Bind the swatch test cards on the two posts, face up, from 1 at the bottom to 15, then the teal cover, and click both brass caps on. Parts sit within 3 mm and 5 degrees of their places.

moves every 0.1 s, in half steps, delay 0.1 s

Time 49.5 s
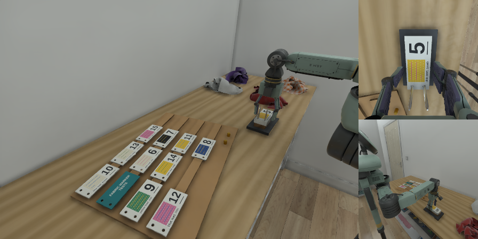C529 R596601449501600501579500438068e664545389

R493412496
R479402490
R453412478500498500500e476462513
R427436462500496500500e468468522
R407464452500494500500
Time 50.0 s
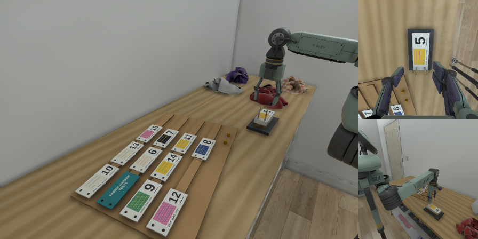C529 R587580444500600501580500439068e659534391

R399488448500494500500
R394500446499494502500
R396504446
R396508446499496502500
R398512447499494502500
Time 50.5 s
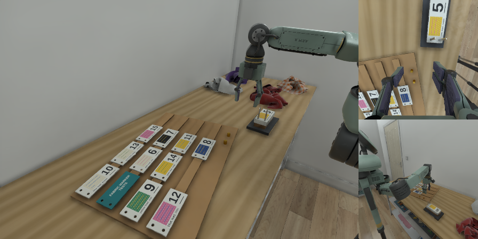C529 R561579430501600501582500443068e645528400

R399514448499494502500
R395518447499494502500
R398522447e417504542
R399526448500496500500e410532550
R399528448500494500500e406534546
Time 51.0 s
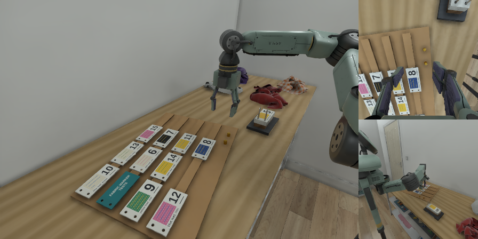C529 R538583418501600500584500446068e629526409

R401528450499494502500e405520534
R399530448500494503500e401508523
R401532450
R399532448500496500500
R401530450499494502500
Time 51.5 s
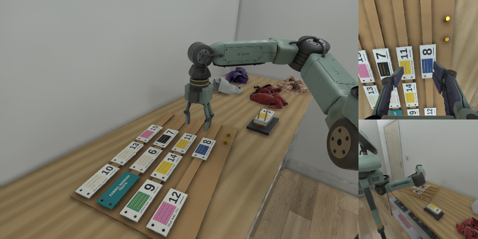C529 R512591405501600500587500450068e604531417

R399530448500494503500
R399532448500494503500
R399532448
R399532448502496501500
R404530452502496501500e402526477
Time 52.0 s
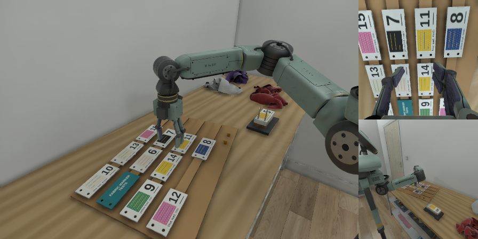C529 R486599392501600500589499454068e576534416

R408528453499494502500
R426524463
R448516474500498503500
R474508488
hold
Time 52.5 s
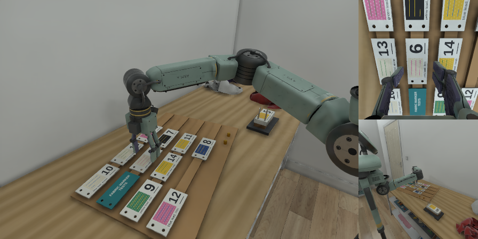C529 R467605382500600500590500457068e553540409

hold
hold
hold
hold
R500518500500498500500
R501534498
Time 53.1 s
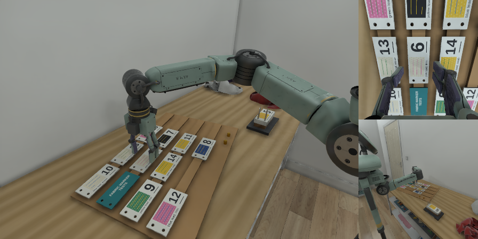C529 R467606382500600500590500457068e553540409

R501532498
R501520498500500500481
R500508500
R500504500
hold
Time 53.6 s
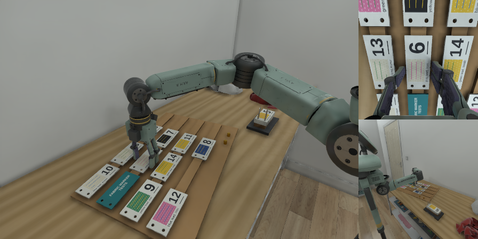C529 R467611382500600500591500458056e553543409

R500502500
hold
R500502500500500500491
R500498500
R503476503
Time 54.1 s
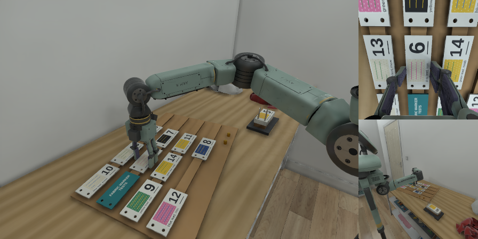C529 R467611382500600500591500458055e553543409

R512450508
R541440522500502500500
R574452537500504500500
R595466549498506499500
R602472553498506499500
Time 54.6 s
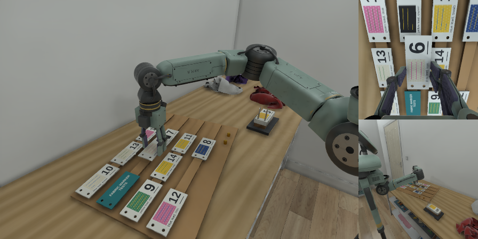C529 R478600387499600501590501456055e562537412

R602478553e607492526
R604480554500504497500
R601480554498506499500
R602478556498506499500
R604478554501504498500
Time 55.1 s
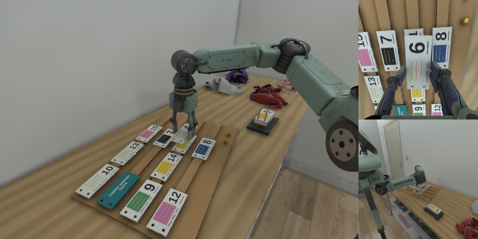C529 R503595401499600500588501452055e590533418

R604478554501504498500
R604478554498506499500
R602478556498506499500e601506481
R599478553498506499500
R602480553
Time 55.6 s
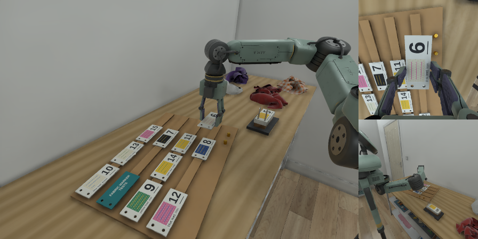C529 R530589415499600500585501448055e618532415

R601478552501504498500
R601478555501506498500
R602480556
R604484557498506499500e571514460
R604488554500506500500e565518461
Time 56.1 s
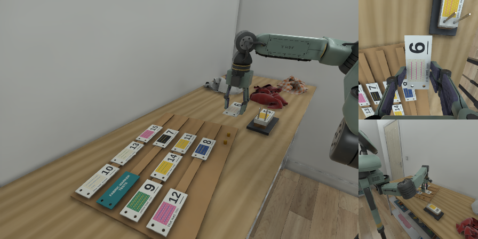C529 R556583429499600500583500445055e641533405

R602494553501506498500
R604500554501504498500
R604506554500504497500
R599510553501506498500
R598514552501506498500
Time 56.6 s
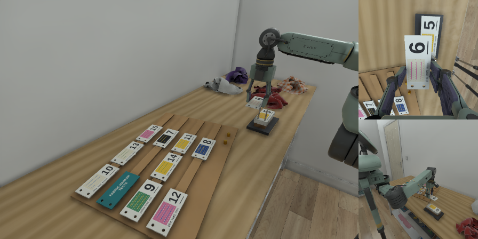C529 R585583444500600500580500440055e658538393

R577514539
R555512528500502500500
R527506515
hold
hold
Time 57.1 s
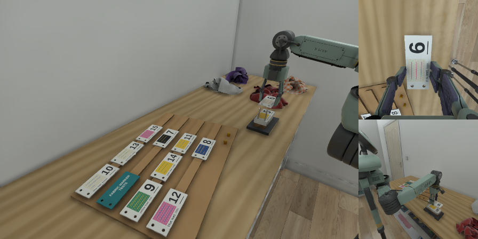C529 R597586450499600500579501439055e663541389

hold
hold
R494502492
R489506488501500498500
R491512489
R497518495
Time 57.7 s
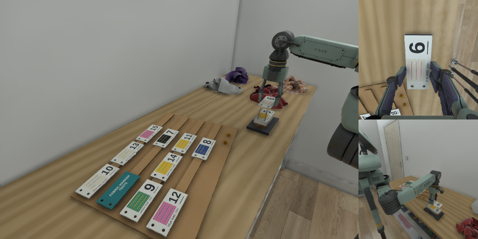C529 R596586449500600501579500439055e663541389

R498526499
R500532500
R500538500
R500542500e507530501
R500544500
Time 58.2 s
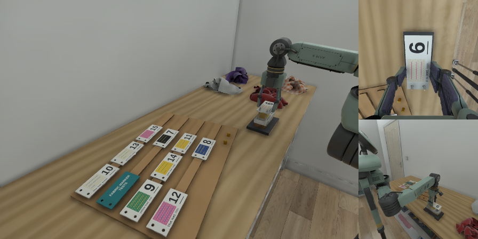C529 R596593448500600501579500439055e663544389

R499540502
R500528500
R500514500500500500513
hold
hold
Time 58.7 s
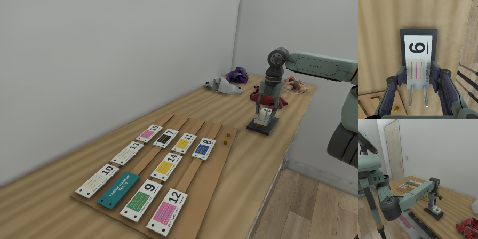C529 R596601448500600501579500439056e664549390

R500500500
hold
hold
R500476500
R498448499
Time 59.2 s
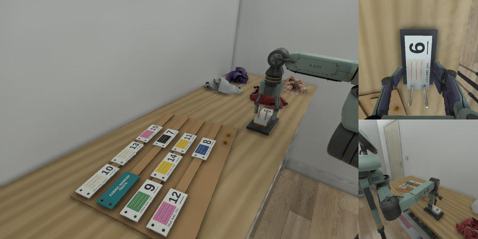C529 R596601448500600501579500439068e664549390

R491416498
R478406495
R449422486500498500500
R420450476500496500500
R401486471498494499500
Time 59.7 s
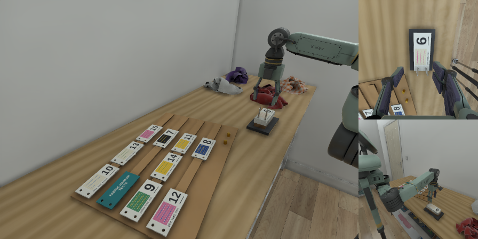C529 R589582446500600501580501440068e660539391

R395506468499494502500
R394516467499494502500
R394518467500494500500
R391520467500494500500
R393522469499494502500e427504545
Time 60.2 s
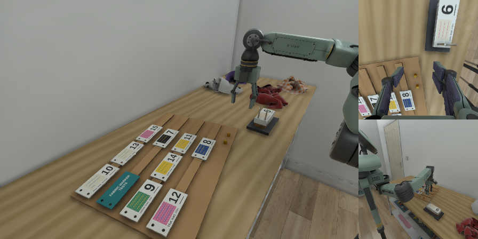C529 R559584437501600501583500444068e642535405

R395524468499494502500e423510544
R395524468500494503500
R395524468502494501500
R394524470502494501500
R397526470500494500500
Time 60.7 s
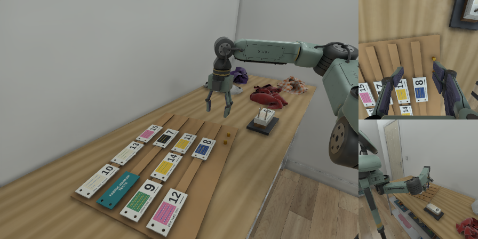C529 R532591429501600500586500449068e620536415

R397528470499494502500
R395528468499494502500
R395530468502494501500
R397532470502494501500
R397532470502494501500
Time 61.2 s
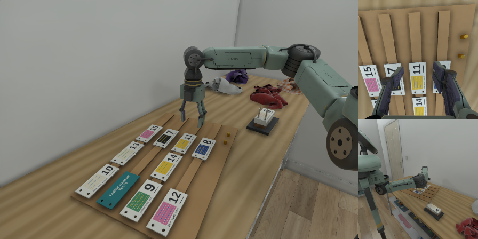C529 R505598421501600500588499453068e595538419

R398530471500494503500e403526499
R404530471500494503500
R426526479
R448518484502496501500
R474508494
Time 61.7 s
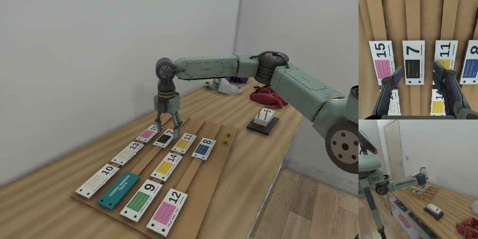C529 R485605415500600500590500457068e576543418

R491502498
hold
hold
R500518500
R500534500
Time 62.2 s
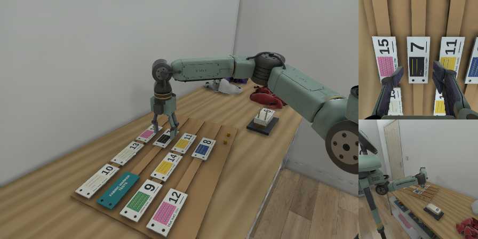C529 R483606415500600500591500458068e573544418

R500534500
R500518500500500500481
R500508500
hold
hold
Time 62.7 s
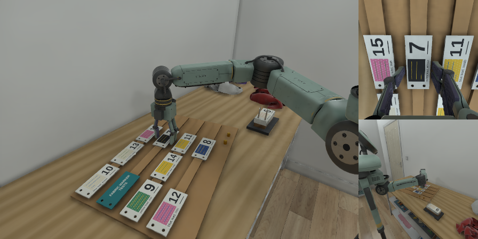C529 R483611415500600500591500458056e573546418

hold
hold
R500500500500500500491
hold
hold
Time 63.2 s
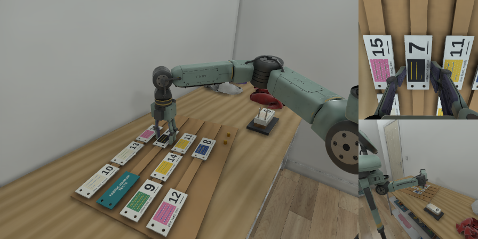C529 R483611415500600500591500458055e573546418

R503474500
R513450503
R544438514500502500500
R576450525498504499500
R596460532498506499500
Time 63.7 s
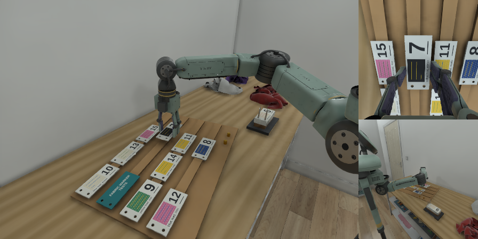C529 R488602416500600500590500457055e577542418

R606468533498506499500
R607474531500506500500
R609476533500506500500e605492495
R606476533498506499500e598496489
R609474535498506499500e599494482
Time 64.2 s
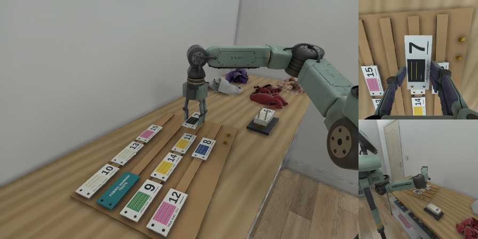C529 R518594425499600500588501452055e608537418

R609474535500506497500e596492477
R609474533500506497500
R609474533498506499500
R608474534498506499500
R608476534500506500500
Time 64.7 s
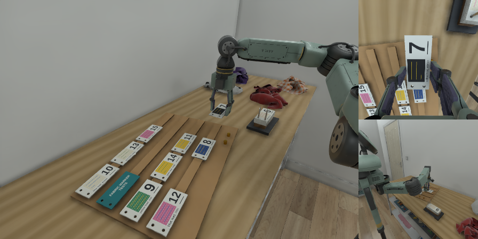C529 R546587434499600500585500447055e633536411

R608476534501506498500
R608480534498506499500
R606484533498506499500
R608494534500508500500e563516457
R610500534501508498500
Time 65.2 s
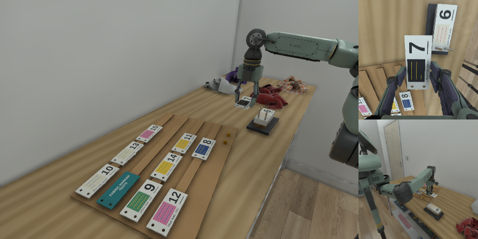C529 R573582443499600500582501442055e651536399

R609508535
R600514533500504497500
R581516525500506497500
R555512516
R529506509
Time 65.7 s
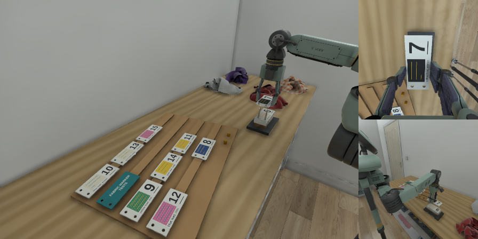C529 R596585450500600500579500439055e662540390

R510502503500500500500
hold
hold
R494504492
R488508487
R491512489
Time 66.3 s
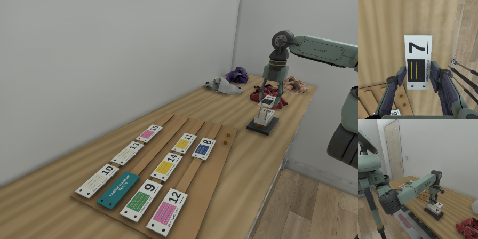C529 R597586449500600500579500439055e662541390

R495518496
R500532500
R500544500
R500552500
R500552500
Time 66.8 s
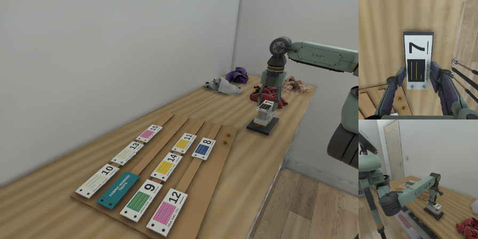C529 R596594448500600500579500439055e663545390

R500538500
R500522500501500498513
R500506500
hold
hold
